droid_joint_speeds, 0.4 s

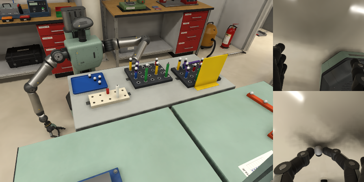R joints 20 58 -110 62 21 8 -28, 256 -465 24, 35 25 -90, -64 77 -3, 15, tips 0 -17 145, 23 91 138, 0 15 147, -23 91 138. L joints 118 61 -131 125 -70 2 -120, 413 318 453, 0 0 -100, 0 -100 0, 126, tips 0 76 145, 23 -74 147, 0 -74 147, -23 -74 147. Torso joints 273. Base. Camera 1519 -323 1540, -64 40 -65, 50 87 4

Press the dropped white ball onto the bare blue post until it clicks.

[0.51, 0.09, -0.24, 0.51, -0.78, -0.71, -0.23, 1.00, 0.000, 0.000, 0.000, 0.000, 0.000, 0.000, 0.000, 0.000, 0.000, 0.000, 0.000, 0.000, 0.00, 0.00, 0.00, 0.00, 0.00, 0.00, 0.00, 0.00, 0.000, 0.000, 0.000, 0.000, 0.000, 0.000, 0.000, 0.000, 0.000, 0.000, 0.000, 0.000, 0.001, 0.000, 0.000, 0.000]
